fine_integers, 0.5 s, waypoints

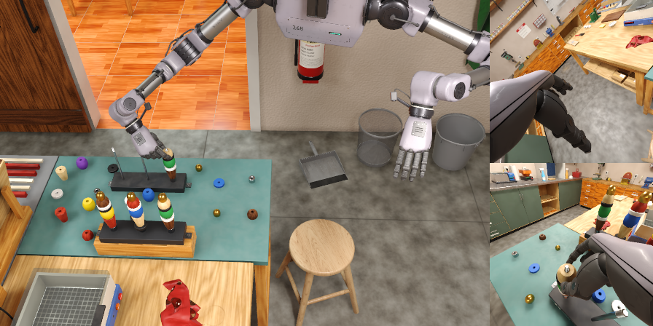R 389 -469 188, -36 36 -86, 79 61 -7, 21, tips 14 22 124, 23 70 126, 5 45 63, -12 43 56, -28 41 51. L 418 341 434, 0 0 -100, -100 0 0, 96, tips 15 12 123, 26 -105 124, 5 -106 125, -16 -106 122, -40 -102 103. Base. Camera 1455 284 1482, -63 -26 -73, -34 94 -5
38868,-46918,18780,-11787,-23524,-2229,2064,1443,2167,12399,2252,6985,12557,500,4478,6280,-1181,4328,5576,-2781,4051,5112,41793,34073,43350,22207,-22221,1,9600,1501,1196,12309,2592,-10542,12444,500,-10618,12530,-1612,-10636,12167,-3972,-10202,10318,0,0,0

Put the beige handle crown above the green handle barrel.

41546,-48904,20316,-12262,-23294,-2379,2227,1443,2068,12399,2238,7176,12567,500,4459,6325,-1177,4283,5678,-2763,4061,5114,41792,34078,43349,22206,-22219,1,9600,1500,1195,12310,2592,-10540,12445,500,-10616,12531,-1612,-10636,12167,-3972,-10202,10319,-2,6,1
